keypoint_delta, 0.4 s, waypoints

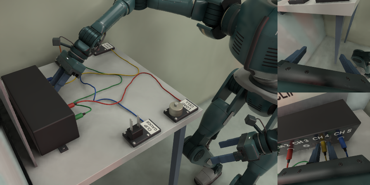R -298 539 710, -61 66 -45, -59 0 81, 24. L 256 677 529, -79 57 21, 48 36 80, 110. Base. Camera 1452, -1 63 78, 100 1 0

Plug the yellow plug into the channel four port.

R516468513508497487491498508 B500500500
